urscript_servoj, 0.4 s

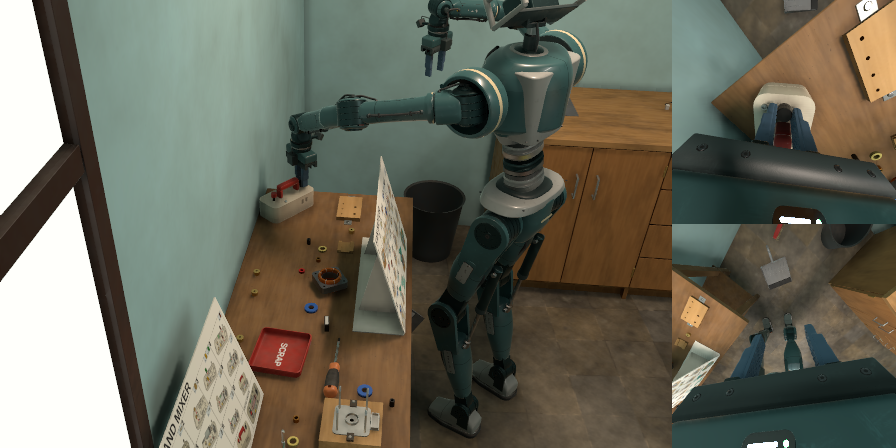R joints 98 38 -83 105 -81 100 -114, 429 -141 371, 0 -1 -100, 4 -100 1, 56. L joints 78 33 -112 50 -78 61 -84, 573 328 78, 1 -1 -100, -99 16 -1, 21. Torso joints 485. Base. Camera -878 1694 1275, 57 -60 -56, -72 -70 2
servoj([1.7063, 0.6672, -1.4541, 1.8385, -1.4148, 1.7473, -1.9936]) # right
rq_move(124) # right
servoj([1.3555, 0.5774, -1.9560, 0.8649, -1.3644, 1.0657, -1.4669]) # left
rq_move(207) # left
set_torso([0.485])
set_base([0.000, 0.000, 0.0000])

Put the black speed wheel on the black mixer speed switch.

servoj([1.7060, 0.6614, -1.4551, 1.8289, -1.4149, 1.7487, -1.9973]) # right
servoj([1.3325, 0.5611, -1.9527, 0.8323, -1.3594, 1.0551, -1.4842]) # left
rq_move(232) # left
set_base([0.000, 0.000, -0.0001])
